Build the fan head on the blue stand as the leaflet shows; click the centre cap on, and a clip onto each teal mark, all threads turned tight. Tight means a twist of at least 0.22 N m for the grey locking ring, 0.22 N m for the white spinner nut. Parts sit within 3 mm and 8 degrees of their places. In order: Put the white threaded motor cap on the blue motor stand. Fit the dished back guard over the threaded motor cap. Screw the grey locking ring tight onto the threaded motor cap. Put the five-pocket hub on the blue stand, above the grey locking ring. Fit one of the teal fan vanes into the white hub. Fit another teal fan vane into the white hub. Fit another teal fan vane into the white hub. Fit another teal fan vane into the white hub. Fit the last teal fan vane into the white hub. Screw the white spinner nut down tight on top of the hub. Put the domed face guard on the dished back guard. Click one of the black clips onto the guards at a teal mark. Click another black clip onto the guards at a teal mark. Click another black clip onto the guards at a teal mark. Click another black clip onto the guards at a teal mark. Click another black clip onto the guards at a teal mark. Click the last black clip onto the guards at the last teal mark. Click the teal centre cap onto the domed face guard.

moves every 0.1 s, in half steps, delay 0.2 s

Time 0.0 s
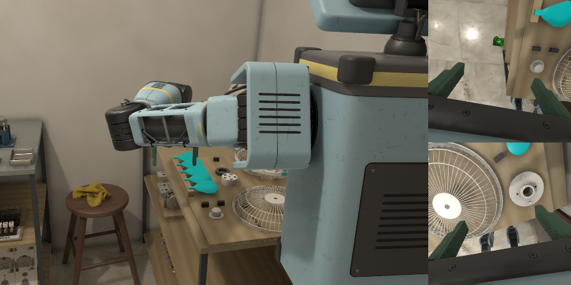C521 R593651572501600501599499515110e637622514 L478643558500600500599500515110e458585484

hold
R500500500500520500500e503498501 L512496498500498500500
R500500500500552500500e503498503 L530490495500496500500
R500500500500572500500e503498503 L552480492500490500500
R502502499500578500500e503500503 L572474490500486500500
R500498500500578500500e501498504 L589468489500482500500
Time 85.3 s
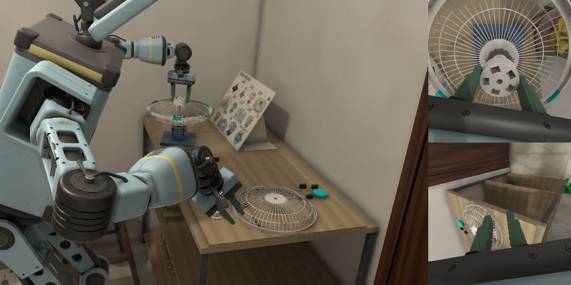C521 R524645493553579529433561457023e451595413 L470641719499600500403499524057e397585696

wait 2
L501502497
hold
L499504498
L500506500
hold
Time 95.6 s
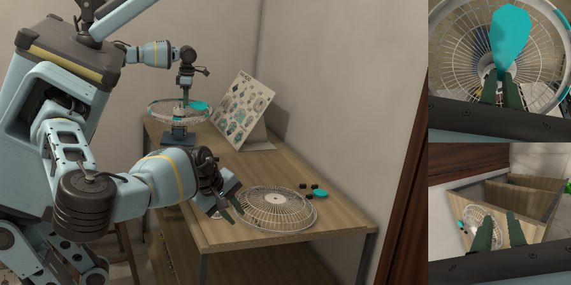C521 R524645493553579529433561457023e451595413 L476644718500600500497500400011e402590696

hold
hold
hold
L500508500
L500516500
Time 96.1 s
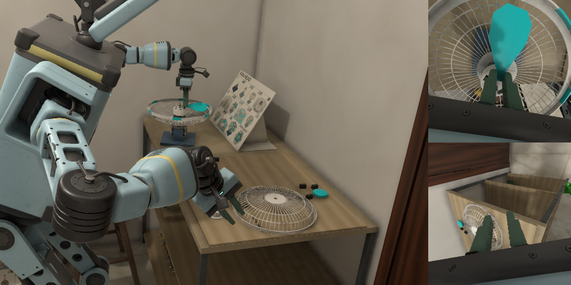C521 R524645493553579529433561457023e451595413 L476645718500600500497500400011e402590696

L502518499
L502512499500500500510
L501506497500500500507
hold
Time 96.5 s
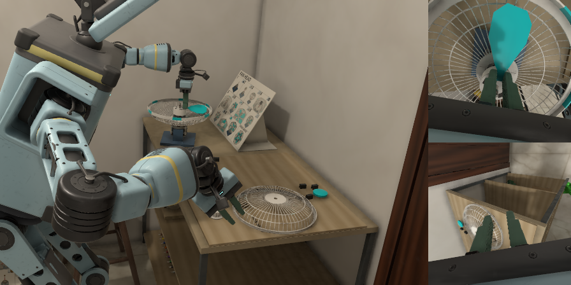C521 R524645493553579529433561457023e451595413 L476648718500600500497500400013e402591696

hold
hold
hold
L500480500
L499460498500500500508
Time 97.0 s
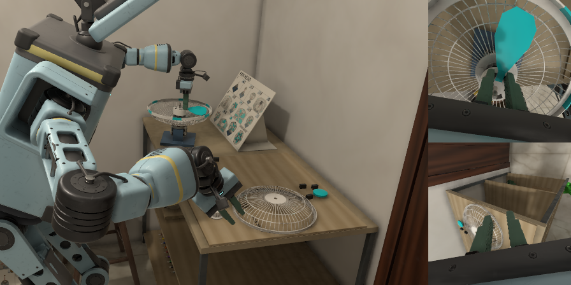C521 R524645493553579529433561457023e451595413 L476649718500600500497500400018e402591696

L500454487
L499462471500498500500
L500472446501494502500
L500482420500492500500
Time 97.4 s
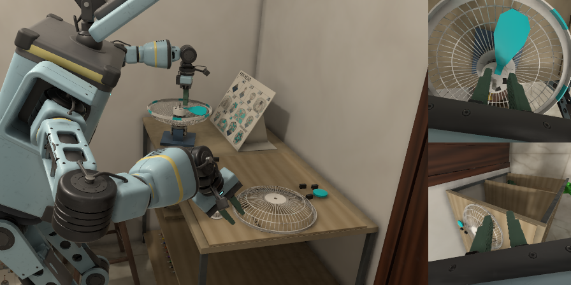C521 R524645493553579529433561457023e451595413 L476641716500600500498500400026e401589696

L500492399500492500500
L498496387500490500500
L499500385500488500500
L499506391498488501500e513506500
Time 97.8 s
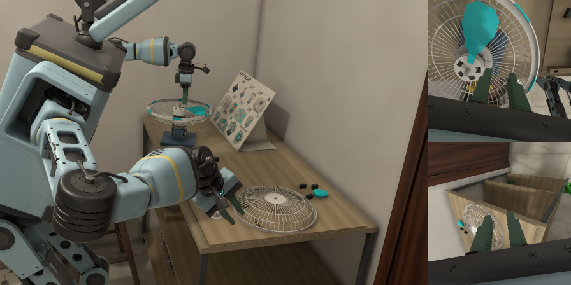C521 R524645493553579529433561457023e451595413 L476637694500600501505501400026e399587696

L501514397498488501500
L500520401498488501500
L499532406498488501500
L500542408500488500500
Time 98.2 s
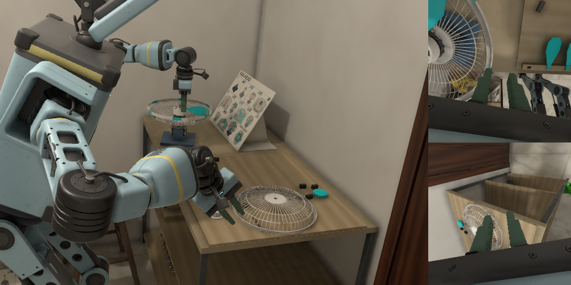C521 R524645493553579529433561457023e451595413 L476639674500600501513501401026e403590696

L501554410500488500500
L500564408500488500500
L501570410499490498500
L499572418497490499500
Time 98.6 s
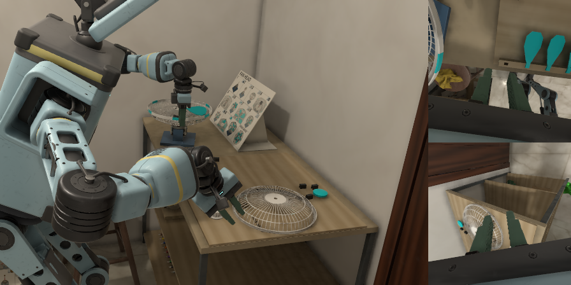C521 R524645493553579529433561457023e451595413 L476649654500600501522501402026e412601693

L498572435498492501500
L499566456500494500500
L501550477
L501534491
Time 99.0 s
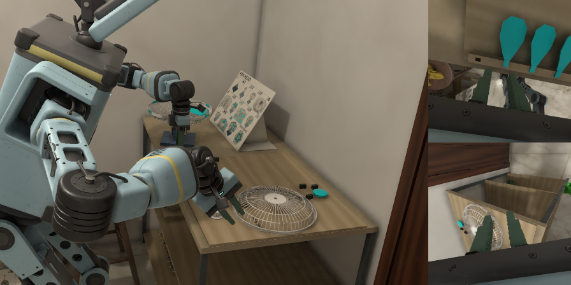C521 R524645493553579529433561457023e451595413 L476665637500600500529500404026e419613688

L500518500
hold
hold
hold
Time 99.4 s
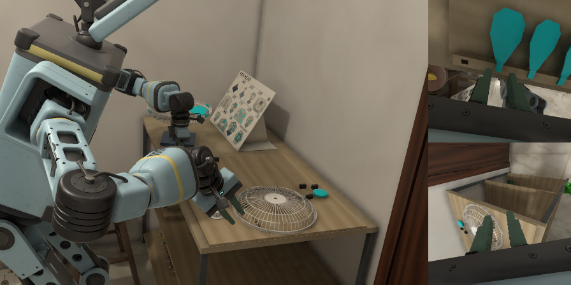C521 R524645493553579529433561457023e451595413 L476671636500600500529500404026e419615687

hold
L498514501
L499530503
L499536503
L500530500
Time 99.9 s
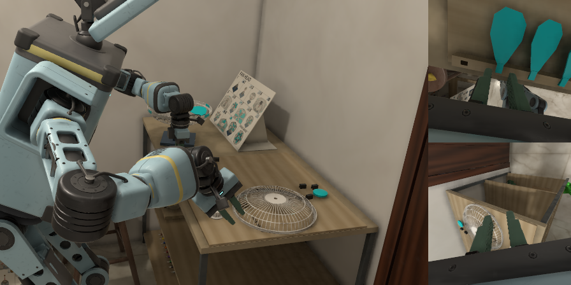C521 R524645493553579529433561457023e451595413 L476675636500600500529500404026e419616687

L500520500
L500514500
hold
hold
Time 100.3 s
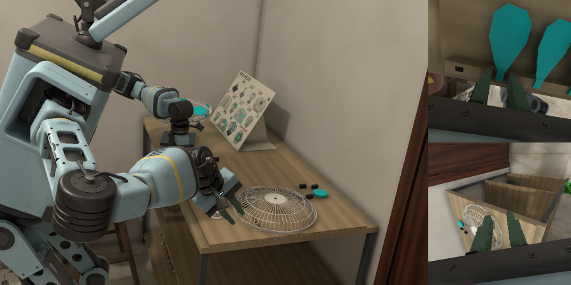C521 R524645493553579529433561457023e451595413 L476679636500600500529500404026e418617687

L500506500500502500474
hold
hold
hold
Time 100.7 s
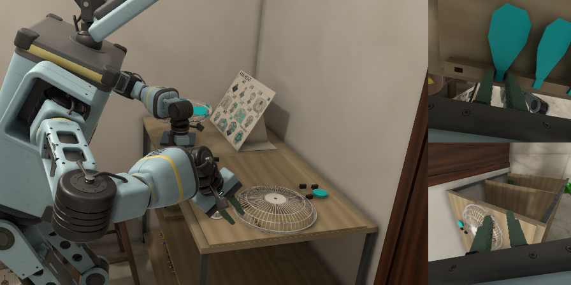C521 R523645493553579529433561457023e451595413 L476679636500600500528500404012e418617687

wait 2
L498498501
L498488501
L500476500
L499468498
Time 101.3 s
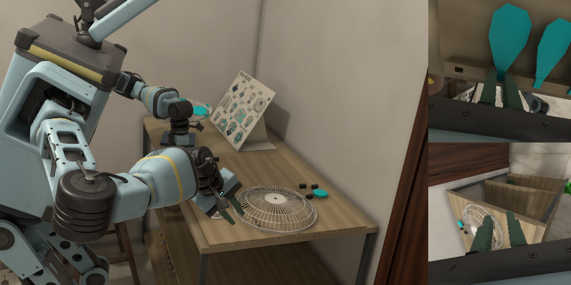C521 R524645493553579529433561457023e451595413 L476678636500600500528500404011e418617687

L500460500
L498454501500498500500e504476507
L500450506500496500500
L501448516500494500500
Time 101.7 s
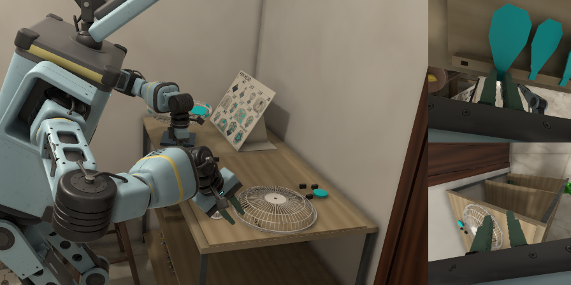C521 R524645493553579529433561457023e451595413 L476670636501600500529500404011e419614688

L498440539501486502500
L496430560500480500500
L496424579500474500500
L496426587500470500500
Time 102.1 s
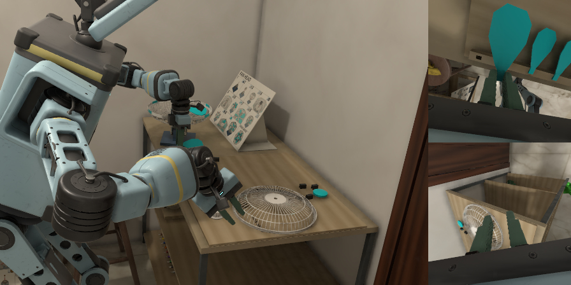C521 R524645493553579529433561457023e451595413 L476656644501600500538500408011e415605692

L497432589500468500500
L497440589500468500500
L496454587500468500500
L495464592500468500500
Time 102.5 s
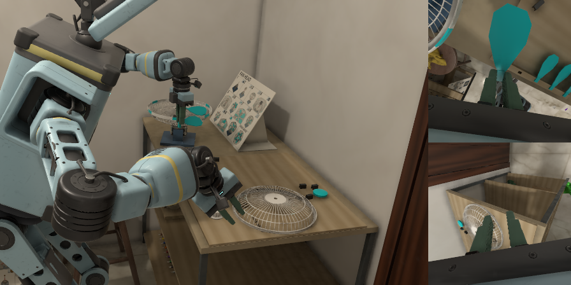C521 R524645493553579529433561457023e451595413 L475640666501600500561500421011e405592696

L497478595501468502500
L496486600500468500500
L497494608500468500500
L495496617502466499500
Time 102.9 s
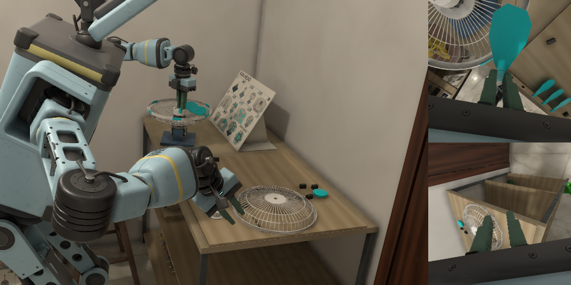C521 R524645493553579529433561457023e451595413 L474636687500600500579500438011e398585696

L494500619502466499500
L495502617502468499500
L497504604500476500500
L497506589500482500500
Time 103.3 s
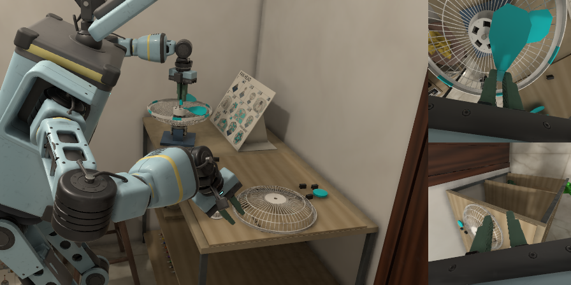C521 R524645493553579529433561457023e451595413 L472636713500600499591500459011e396584696

L498518559503488501500
L499530530503494501500
L501534510
L501528504
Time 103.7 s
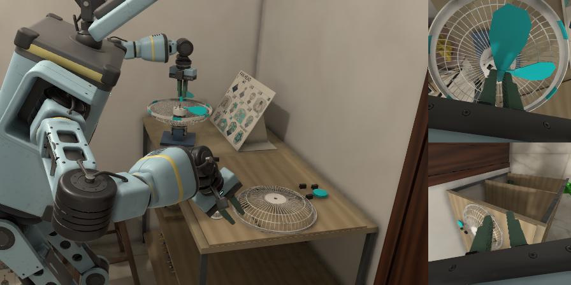C521 R524645493553579529433561457023e451595413 L472640724500600500594500467011e400587696

L500516500
hold
hold
hold
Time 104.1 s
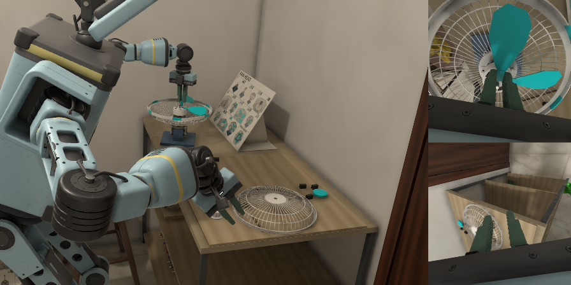C521 R524645493553579529433561457023e451595413 L472643724500600500594500466011e400588696

L504502499500512500500
L508504498500522500500
L506504498500516500500
L503504501
L500508500
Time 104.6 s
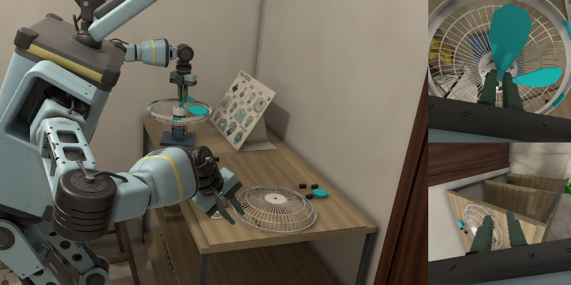C521 R524645493553579529433561457023e451595413 L473643724500600500590500457011e401589696

L500512500
L500508500
hold
hold
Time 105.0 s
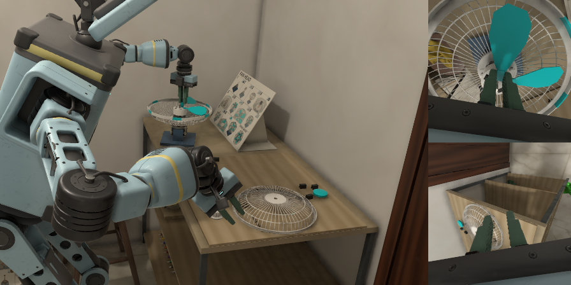C521 R524645493553579529433561457023e451595413 L473645724500600500590500457011e401589696

hold
L500508500500496500500
L498516501500490500500
L498516501500488500500
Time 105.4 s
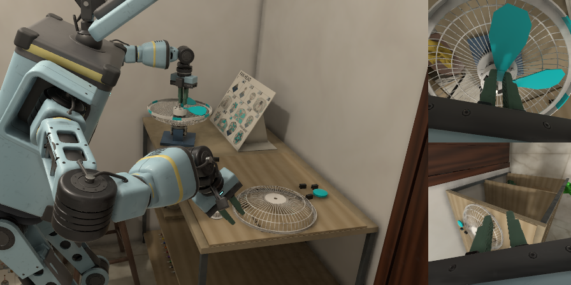C521 R524645493553579529433561457023e451595413 L473645724500600500590500457011e401589696

L498512501500490500500
L498508501500492500500
L498504501500494500510
L500502500500498500507
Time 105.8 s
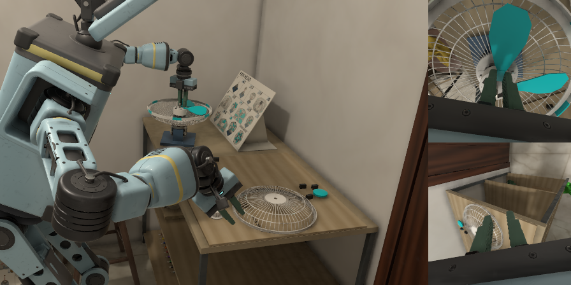C521 R524645493553579529433561457023e451595413 L472649724500600500593500464011e401590696

hold
L502502499500500500500
hold
hold
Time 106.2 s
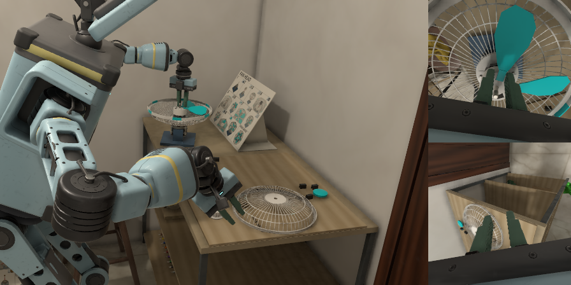C521 R524645493553579529433561457023e451595413 L472649724500600500594500466018e401590696

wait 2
L500480500
L499460498500500500508
L500454485500504500500
L502462466500508500500
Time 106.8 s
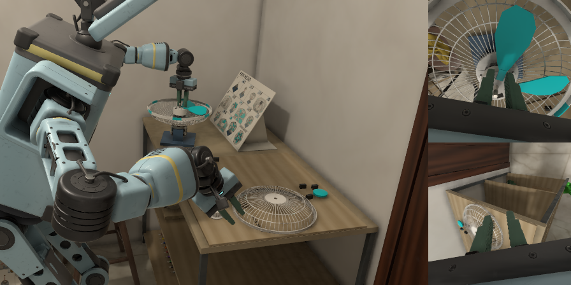C521 R524645493553579529433561457023e451595413 L472644724500600500594500466018e400589696

L505472437500512500500
L508482412500516500500
L508492394500522500500
L508496386500526500500
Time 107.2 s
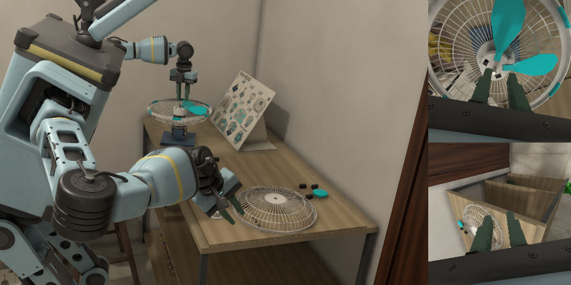C521 R524645493553579529433561457023e451595413 L473638714500600501591500459026e398585696

L509500382498528501500
L510502379498530501500
L511508381498530501500e529524499
L511516383500532500500
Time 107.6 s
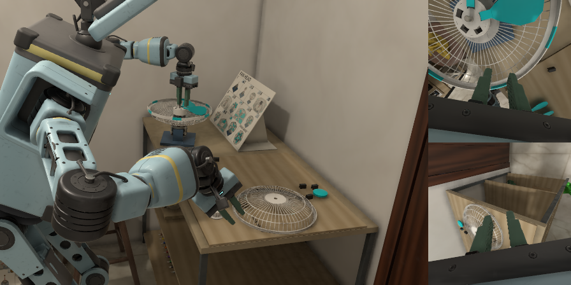C521 R524645493553579529433561457023e451595413 L475638689500600501581501442026e399587696

L510524388500532500500
L508536386498532501500
L507544391498532501500
L508550394498532501500
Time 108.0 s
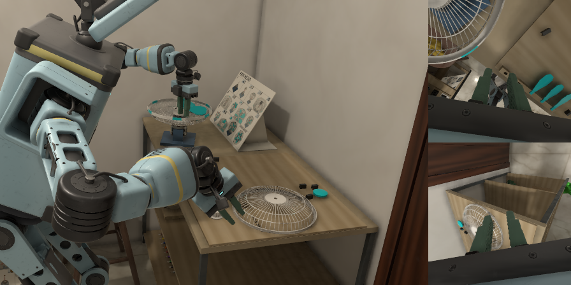C521 R524645493553579529433561457023e451595413 L477642663500600501565501424026e409596695

L508554394500530500500
L509554396500528500500
L508556401500524500500
L507558410498522501500
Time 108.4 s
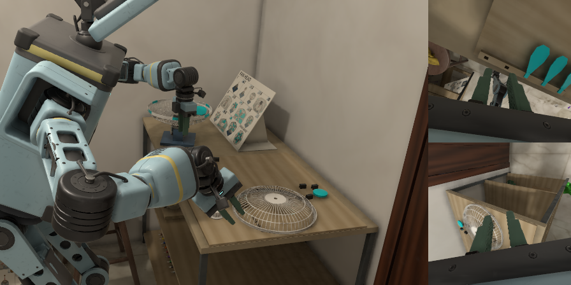C521 R524645493553579529433561457023e451595413 L479653640500600501546501411026e423610688

L505560431497518499500
L504558455499512498500
L501546477500508500500
L500530494
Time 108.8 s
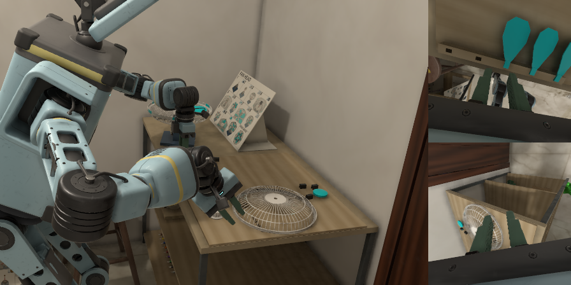C521 R524645493553579529433561457023e451595413 L481666622500600500532500405026e431621680

L500516500
L500506500
hold
hold
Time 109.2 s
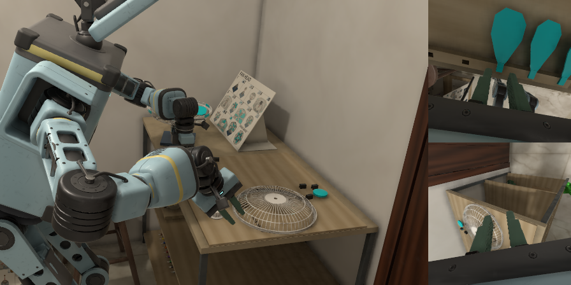C521 R524645493553579529433561457023e451595413 L481672621500600500529500404026e431623679

L500514500e499498503
L498530501
L500534500
L500530500
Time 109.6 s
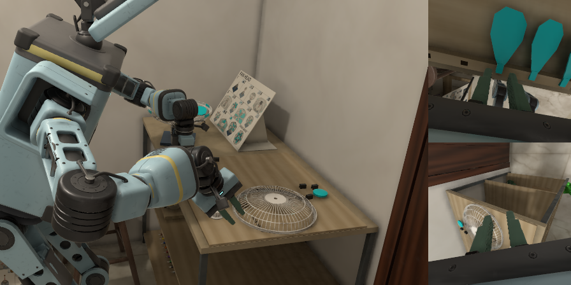C521 R524645493553579529433561457023e451595413 L481675621500600500529500404026e431623679

L500522500
L500514500
hold
L500506500500502500474
